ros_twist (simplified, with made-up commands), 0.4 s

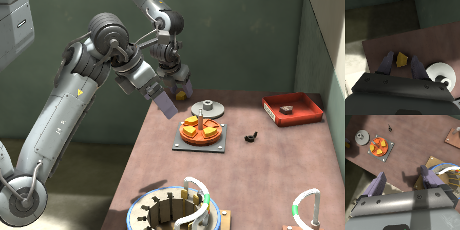R 395 38 247, 39 31 -87, 61 -79 -1, 94. L 375 520 29, 18 43 -89, 92 -39 0, 50. Base. Camera 579 -861 740, -15 85 -50, 99 15 -3

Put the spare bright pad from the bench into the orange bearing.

right_twist: {linear: {x: 0.000, y: 0.000, z: 0.000}, angular: {x: 0.00, y: 0.00, z: 0.00}}
right_gripper: {position: 0.094}
left_twist: {linear: {x: 0.000, y: 0.001, z: -0.009}, angular: {x: 0.00, y: 0.00, z: 0.00}}
left_gripper: {position: 0.009}
cmd_vel: {linear: {x: 0.000, y: 0.000}, angular: {z: 0.000}}
